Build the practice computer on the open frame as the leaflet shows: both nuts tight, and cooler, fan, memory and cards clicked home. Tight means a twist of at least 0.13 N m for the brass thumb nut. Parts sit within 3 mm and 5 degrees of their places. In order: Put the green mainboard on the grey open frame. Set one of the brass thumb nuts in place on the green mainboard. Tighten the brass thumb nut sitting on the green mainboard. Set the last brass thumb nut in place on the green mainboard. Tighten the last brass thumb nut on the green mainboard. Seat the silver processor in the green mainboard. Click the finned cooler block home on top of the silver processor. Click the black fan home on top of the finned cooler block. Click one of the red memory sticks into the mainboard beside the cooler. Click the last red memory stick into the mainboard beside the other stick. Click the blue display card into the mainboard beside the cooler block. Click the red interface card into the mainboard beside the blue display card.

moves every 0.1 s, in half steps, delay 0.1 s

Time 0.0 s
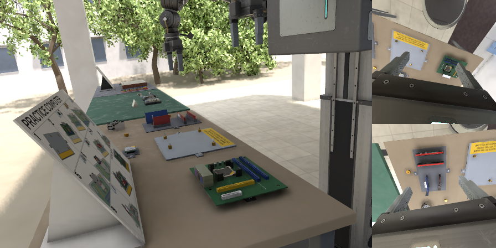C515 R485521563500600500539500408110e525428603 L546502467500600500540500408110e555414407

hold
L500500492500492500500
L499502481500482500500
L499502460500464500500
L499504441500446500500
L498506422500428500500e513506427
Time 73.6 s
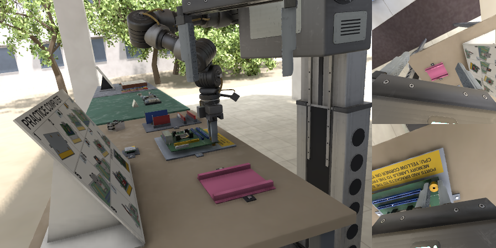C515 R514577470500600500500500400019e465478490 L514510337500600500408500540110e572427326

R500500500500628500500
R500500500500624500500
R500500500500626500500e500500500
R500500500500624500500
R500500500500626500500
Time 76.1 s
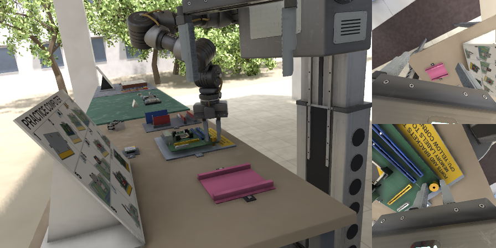C515 R514577470500600500599500488029e465480492 L514510337500600500408500540110e572427326

R501500502500374500500e501496496
R500500500500374500500
R501500498500372500500
R500500500500374500500
R499500502500374500500e501496498
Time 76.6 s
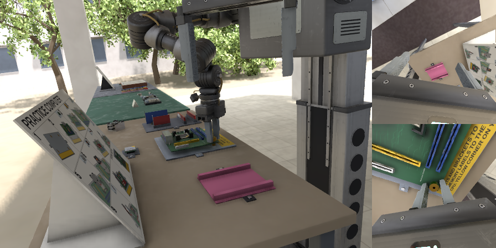C515 R515577470500600500546500589029e465480492 L514510337500600500408500540110e572427326

R499500502500372500500
R500500500500374500500
R500500500500374500500
R500500500500374500500e501496496
R500500500500372500500
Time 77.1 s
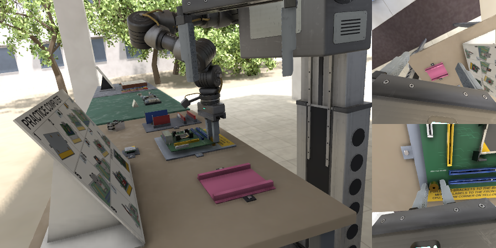C515 R514577470500600500450500587029e465480492 L514510337500600500408500540110e572427326

R500498500500374500500
R500498500500374500500
R500500500500374500500e501498498
R500500500500374500500
R500500500500374500500
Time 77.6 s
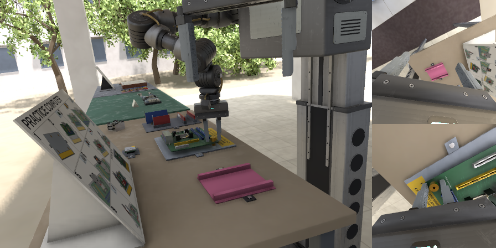C515 R514577470500600500402500481029e465479491 L514510337500600500408500540110e572427326

R500500500500374500500e498496499
R499500502500374500500
R500500500500374500500
R500500500500374500500e501496498
R500500500500374500500
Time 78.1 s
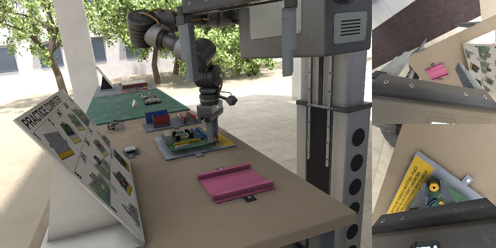C515 R514577470500600500464500407029e465479491 L514510337500600500408500540110e572427326

R500498500500382500484
R502500501500422500500
R500500500500468500500
R500500500
hold
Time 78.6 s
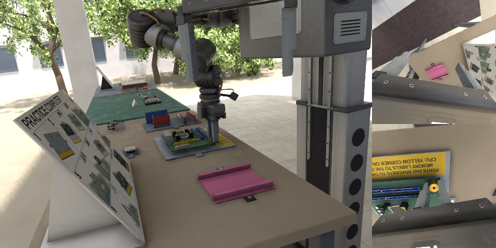C515 R515577470500600499541499409020e465479491 L514510337500600500408500540110e572427326

hold
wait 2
R500500500500550500500
R500500500500598500500e499496498
R500500500500622500500
R500500500500624500500
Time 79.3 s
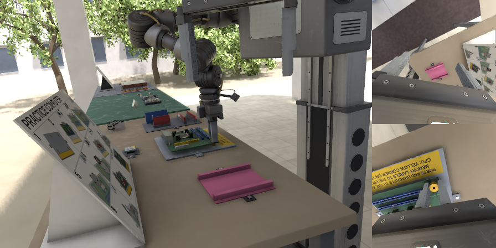C515 R515577470500600499509499400019e465479491 L514510337500600500408500540110e572427326

R500500500500626500500
R500500500500626500500
R500500500500626500500e498498499
R499500502500626500500
R499500502500626500500
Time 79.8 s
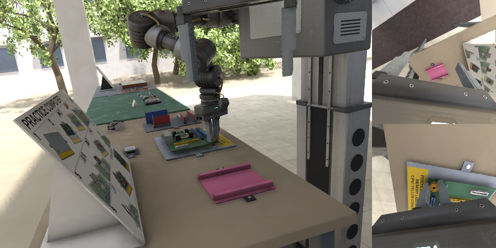C515 R515577470500600500415500447019e465479491 L514510337500600500408500540110e572427326

R499500502500624500500e500498500
R499498502500624500500
R500498500500626500500
R500498500500626500500
R500498500500624500500e500498500
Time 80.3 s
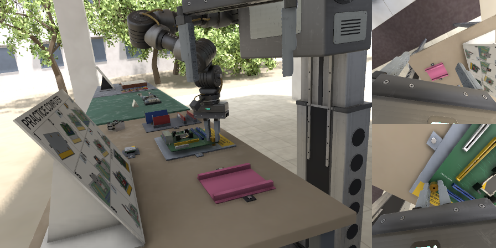C515 R514577470500600500422500562019e465480492 L514510337500600500408500540110e572427326

R500498500499626502500
R500498500499624502500
R500498500500624500500
R502498501498624499500e499498502
R500498500498626499500
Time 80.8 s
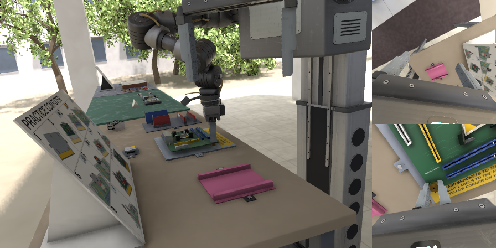C515 R514577470500600500521500598019e465480492 L514510337500600500408500540110e572427326

R500498500500626500500
R500498500500626500500
R500498500500624500500e503498497
R500498500500624500500
R500498500500618500510
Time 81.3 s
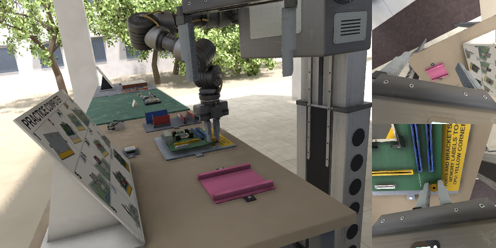C515 R514577470500600500597500524019e465480492 L514510337500600500408500540110e572427326

R500498500500582500500
R500498500500530500500
R500498500500462500500
R502500501500406500500e499494496
R502500501500378500500
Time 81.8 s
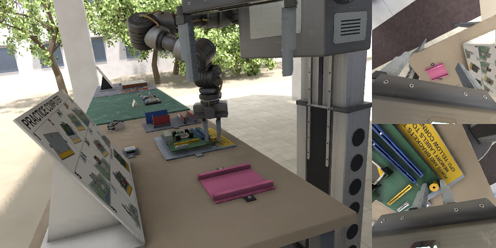C515 R514577470500600500599500488029e465481492 L514510337500600500408500540110e572427326

R500500500500374500500
R500500500500376500500
R499500502500374500500e501496498
R500500500500374500500
R500500500500372500500
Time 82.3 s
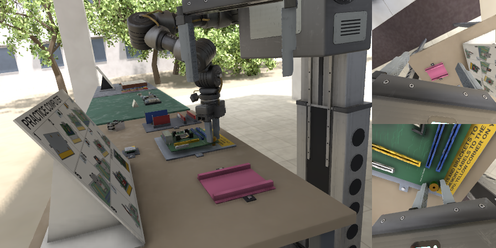C515 R514577470500600500556500583029e465480492 L514510337500600500408500540110e572427326

R500500500500372500500
R499500502500374500500e503496497
R500500500500374500500
R500500500500374500500
R500500500500374500500
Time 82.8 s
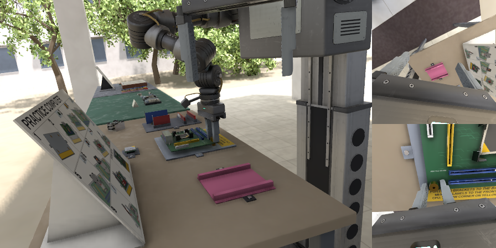C515 R514577470500600500449500586029e465479491 L514510337500600500408500540110e572427326

R500500500500372500500e501496496
R500500500500372500500
R499500502500374500500
R500498500500374500500
R500500500500374500500e499494498
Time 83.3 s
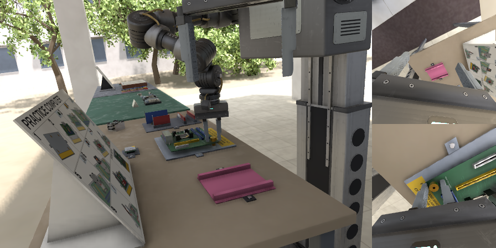C515 R514577470500600500400500491029e465479491 L514510337500600500408500540110e572427326

R500500500500374500500
R500500500500376500500
R502498501500374500500
R500500500500374500500e501496498
R500500500500374500500
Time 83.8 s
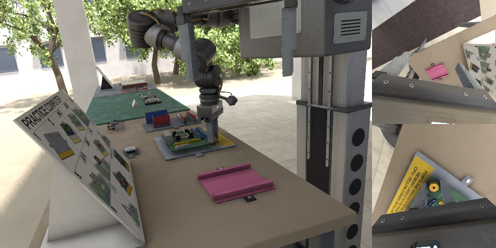C515 R515577470500600500465500406029e465479491 L514510337500600500408500540110e572427326

R500500500500380500483
R500500500500422500500
R500500500500470500500
hold
hold
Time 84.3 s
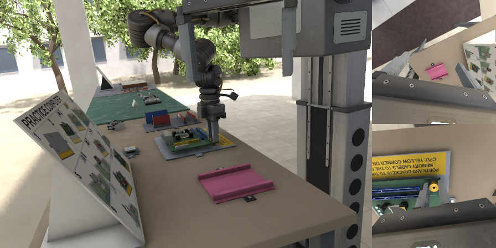C515 R514577470500600500542500409020e465479491 L514510337500600500408500540110e572427326

hold
R500500500500550500500
R500500500500600500504e499496498
R500500500500622500500
R500500500500624500500
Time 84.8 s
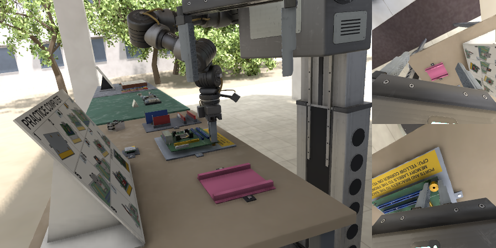C515 R515577470500600500498500400020e465479491 L514510337500600500408500540110e572427326

R500500500500626500500
R500500500500626500500e498498499
R500500500500626500500
R500500500500626500500
R500500500500626500500
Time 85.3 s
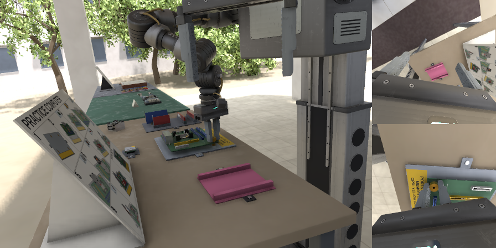C515 R514577470500600500405500468020e465479491 L514510337500600500408500540110e572427326

R500498500500626500500e500498500
R500498500500626500500
R500498500500626500500
R500498500500626500500e499500502
R500498500499626502500
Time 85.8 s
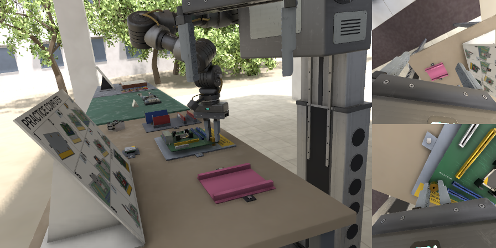C515 R514577470500600500430500571020e465480492 L514510337500600500408500540110e572427326

R500498500499626502500
R500498500500626500500e500496500
R500498500500626500500
R500498500500624500500
R500498500500626500500
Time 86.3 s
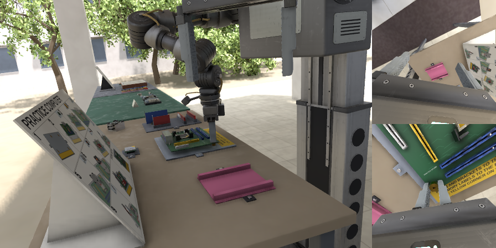C515 R514577470500600500522500598020e465480492 L514510337500600500408500540110e572427326

R500498500499624502500e499498498
R500498500499626502500
R500498500500626500500
R500498500500626500500e499500502
R500498500500618500510
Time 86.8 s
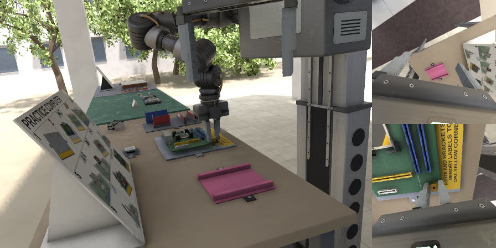C515 R514577470500600500597500523020e465481492 L514510337500600500408500540110e572427326

R500498500500580500509
R500498500500532500500
R502500501500462500500
R502500501500406500500e502496494
R500500500500378500500
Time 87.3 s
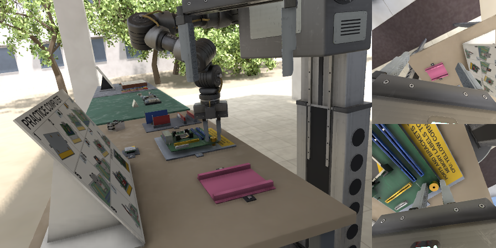C515 R515577470500600500600500508029e465480492 L514510337500600500408500540110e572427326

R500500500500374500500
R500500500500374500500e501498498
R499500502500374500500
R499500502500374500500
R500500500500374500500e498496499
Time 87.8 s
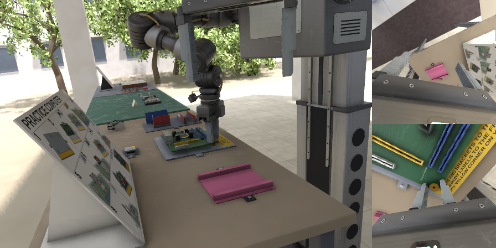C515 R514577470500600500547500589029e465480492 L514510337500600500408500540110e572427326

R500500500500376500500
R500500500500374500500
R500500500500372500500
R500500500500374500500e501494496
R500500500500376500500
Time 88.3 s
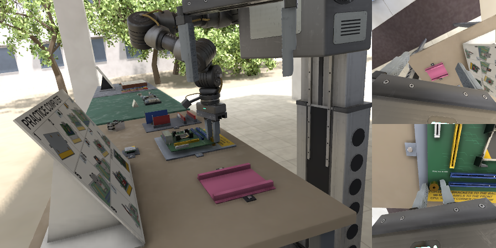C515 R514577470500600500432500573029e465480492 L514510337500600500408500540110e572427326

R500498500500374500500
R500500500500374500500
R499500502500372500500e501496498
R499500502500374500500
R500498500500376500500
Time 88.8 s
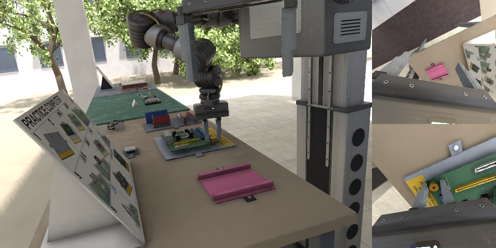C515 R514577470500600500402500481029e465479491 L514510337500600500408500540110e572427326

R501498498500376500500
R502500501500374500500e501498498
R500500500500372500500
R500500500500372500500
R500500500500374500500e501496498
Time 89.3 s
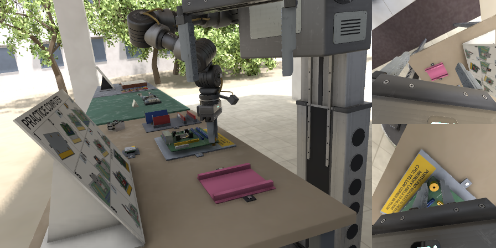C515 R514577470500600500474500403029e465479491 L514510337500600500408500540110e572427326

R500500500500382500471
R500500500500422500500
hold
hold
R500500500500500500500
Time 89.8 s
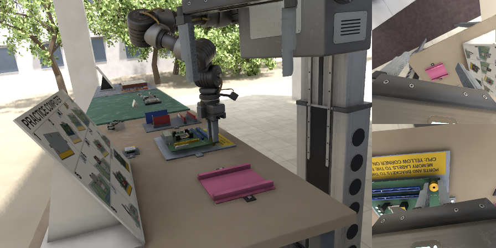C515 R514577470500600500541500409019e465478491 L514510337500600500408500540110e572427326

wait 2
R500500500500546500500
R500500500500590500500
R500500500500614500500
R500500500500614500500e498498499
R500500500500616500500
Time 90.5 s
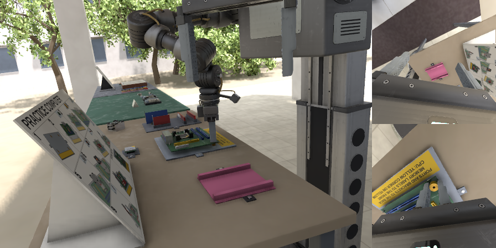C515 R514577470500600500471500404019e465479491 L514510337500600500408500540110e572427326

R500500500500614500500
R500500500500616500500
R500500500500614500500e501498498
R500500500500614500500
R500500500500614500500
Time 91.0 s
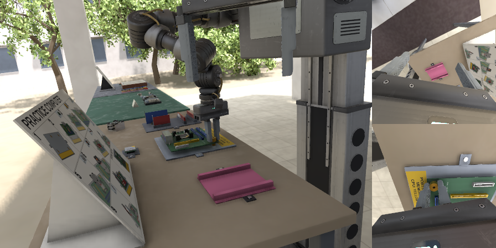C515 R514577470500600500403500475019e465479491 L514510337500600500408500540110e572427326

R500500500500614500500
R500500500500616500500e501498498
R500500500500616500500
R500500500500616500500
R500500500500616500500
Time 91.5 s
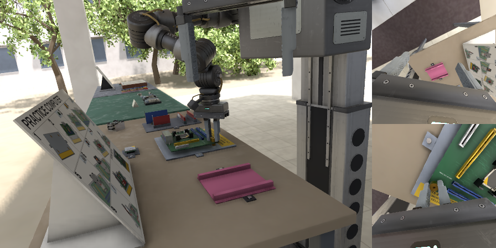C515 R514577470500600500421500562019e465479491 L514510337500600500408500540110e572427326

R500500500500610500500e501498498
R500500500500592500500
R500500500500574500500
R500500500500566500500
R500500500500562500500
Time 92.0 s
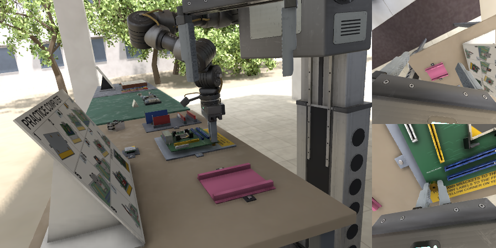C515 R514577470500600500499500600019e465480492 L514510337500600500408500540110e572427326

R500500500500560500500
R500498500500562500500
R500498500500562500500
R500498500500560500500e501496498
R500498500500562500500
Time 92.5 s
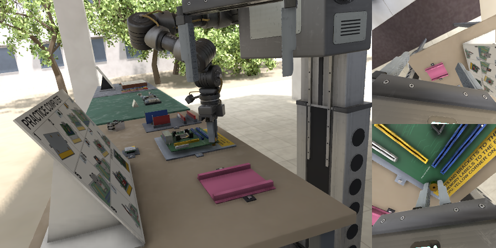C515 R514577470500600500546500589018e465481492 L514510337500600500408500540110e572427326

R500498500500562500500
R500498500500562500500
R500498500500560500500
R500498500500548500500
R500498500500532500500e501494496
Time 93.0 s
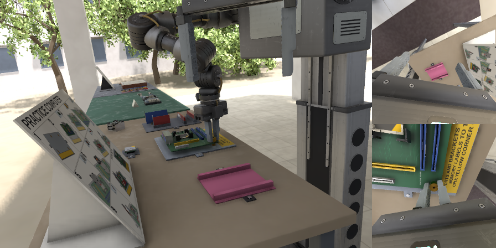C515 R514577470500600500585500553018e465481493 L514510337500600500408500540110e572427326

R500498500500524500500
R500500500500492500500
hold
hold
hold
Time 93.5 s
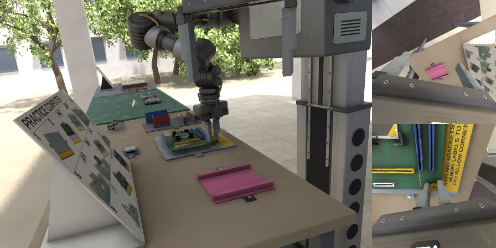C515 R514577470500600500587500549018e465480492 L514510337500600500408500540110e572427326

hold
R500500500500498500512
hold
hold
hold
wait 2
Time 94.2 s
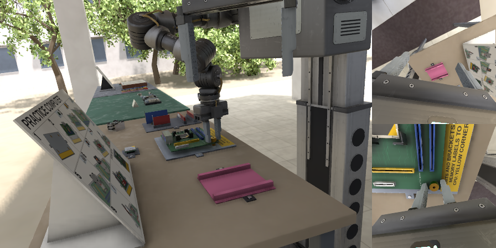C515 R514577470500600500587500549030e465480492 L514510337500600500408500540110e572427326

R499492502
R499474502
R496460501500498500526
R487456500500494500500
R466460502500482500500
R436466506500468500500
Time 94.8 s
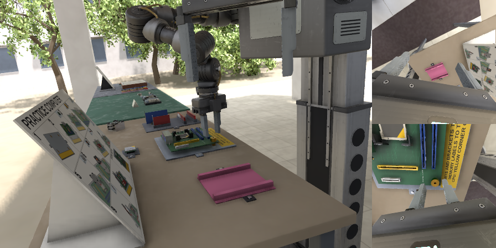C515 R513570470500600500585500552053e463471495 L514510337500600500408500540110e572427326

R407472510500454500500
R386480512500444500500
R378486512500438500500
R373492513502434501500
R374498511500434500500e497476560
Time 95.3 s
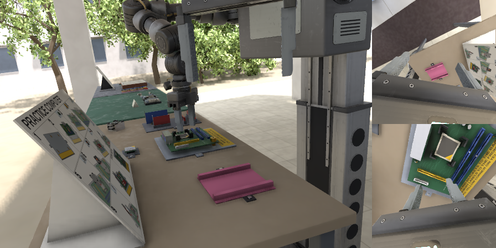C515 R486564473501600500553500584056e458463519 L514510337500600500408500540110e572427326

R372504510500434500500
R372510510499434502500
R374518511499434502500
R382526511499438502500
R402536509499448502500
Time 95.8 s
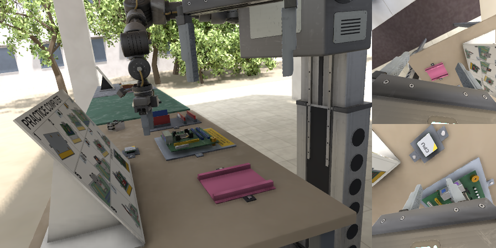C515 R456566475501600500504500600056e458461525 L514510337500600500408500540110e572427326

R427540506499462502500
R458540502500476500500e500538487
R483532501500488500500e499536496
R496518501e499520498
hold
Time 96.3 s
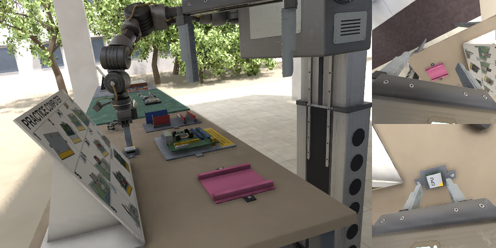C515 R440575476501600500474500597056e458469522 L514510337500600500408500540110e572427326

hold
hold
hold
hold
R501508502
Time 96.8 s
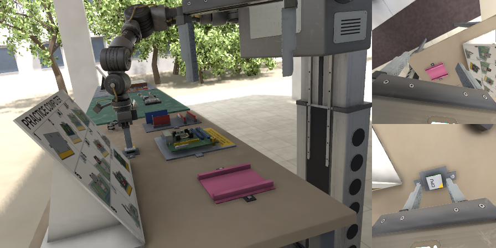C515 R440576476500600500474500597056e458469522 L514510337500600500408500540110e572427326

R503518503500498500500
R503524503
R502522501
R502514501
R500506500
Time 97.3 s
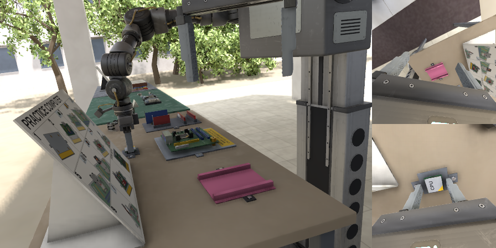C515 R440580477500600500473500596056e458472522 L514510337500600500408500540110e572427326

hold
hold
R500500500499500502460
R500500500499500502460
R500498500500500500460
R500498500500500500460
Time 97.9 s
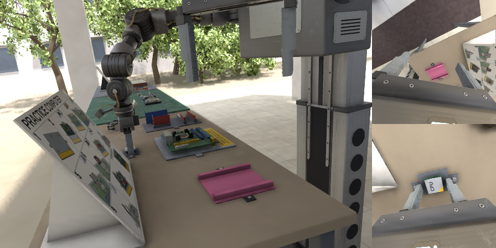C515 R440581477499600500473500596050e458473522 L514510337500600500408500540110e572427326

R500500500500500500490
R500500500500500500490
R500500500500500500490
hold
R502496501
R502480501
R504462501500502500500
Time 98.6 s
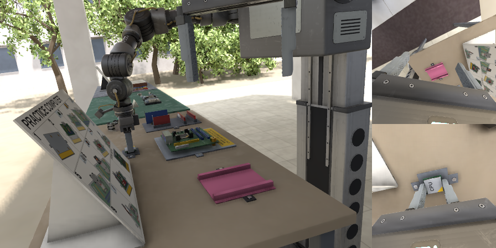C515 R440580477500600500473500596039e458472522 L514510337500600500408500540110e572427326

R517450505500516500500
R534444512500532500500
R559448519501556498500
R578458525501574498500e502482549
R593470530500588500500e503490545 Le502500501
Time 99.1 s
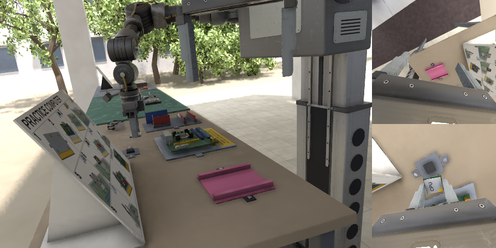C515 R449567480500600500503500600039e458465529 L514510337500600500408500540110e572427326

R600482529500594500500e503500540
R604492531500598500500e504510530 Le498496501
R604502531499598498500e501518519
R596512528499592498500e502522507
R586518525501584498500
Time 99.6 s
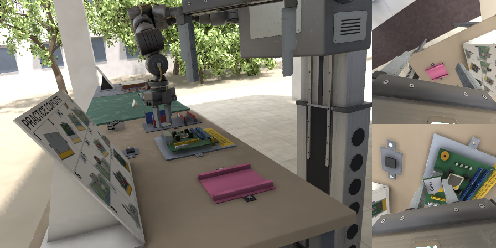C515 R477565488499600499581501559039e459467539 L514510337500600500408500540110e572426326

R569526520501566498500
R550532515500546500500
R527536508500526500500
R510534503
R502522501
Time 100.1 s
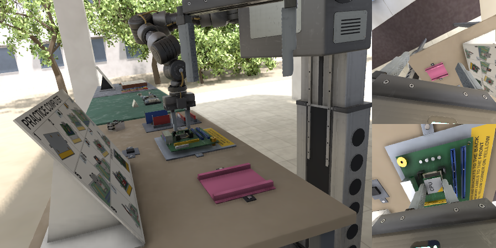C515 R488573491500600500596500526039e459476537 L514510337500600500408500540110e572426326

R500508500500500500500
hold
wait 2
R500500500
R498504499
R498508499
